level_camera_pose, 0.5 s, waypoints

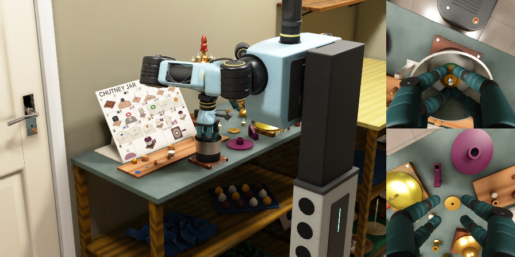R 189 758 2196, 0 100 0, -91 0 -41, 30, tips 18 -23 131, 19 23 131, -19 23 131, -19 -23 131. L 47 812 1943, 0 100 0, -38 1 -93, 6, tips 20 10 131, 19 -12 132, -19 -6 130, -19 6 130. Base. Camera 887, 0 36 93, 100 1 0
R547689799500600500409500459030t500500500i500500500m500500500r500500500 L512703736500600500462501407006t500500500i500500500m500500500r500500500 B500500500

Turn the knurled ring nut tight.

R547689799500600500409500459029r500501500 L512701736500600500479500402018t498508499i500495499m500490501r500511501
